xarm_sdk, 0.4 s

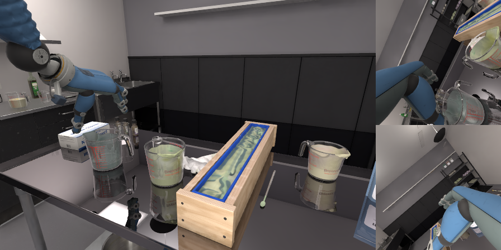R 661 -479 1337, 56 78 -26, 83 -55 11, 154, tips 26 -17 196, 37 167 198, 7 168 200, -22 168 194. L 783 281 1103, 33 42 -84, -93 29 -21, 154, tips 27 18 196, 37 -164 199, 7 -168 200, -22 -169 194. Camera 266 -333 1315, 84 44 -32, 45 -89 -2
right.set_servo_cartesian([661.0, -479.4, 1337.1, 157.9, -73.4, 77.4])
right.set_gripper_position(850)
right.move_thumb(26.4, -17.4, 196.3)
right.move_index(37.1, 167.1, 198.5)
right.move_middle(7.0, 167.9, 199.6)
right.move_ring(-22.0, 168.5, 193.7)
left.set_servo_cartesian([782.9, 281.1, 1103.4, -165.7, 29.4, -100.3])
left.set_gripper_position(850)
left.move_thumb(26.7, 17.6, 196.0)
left.move_index(36.8, -164.1, 199.4)
left.move_middle(7.2, -167.9, 199.6)
left.move_ring(-22.2, -168.6, 193.6)

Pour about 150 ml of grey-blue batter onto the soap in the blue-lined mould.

right.set_servo_cartesian([660.9, -479.8, 1337.0, 157.7, -73.4, 77.6])
right.move_thumb(26.3, -17.3, 196.4)
right.move_index(37.1, 167.0, 198.5)
right.move_middle(7.0, 167.8, 199.6)
right.move_ring(-22.1, 168.4, 193.7)
left.set_servo_cartesian([787.7, 271.9, 1096.3, -167.8, 28.1, -87.4])
left.move_thumb(27.1, 17.3, 196.2)
left.move_index(37.2, -167.1, 198.1)
left.move_middle(7.2, -168.0, 199.6)
left.move_ring(-22.3, -168.2, 193.6)
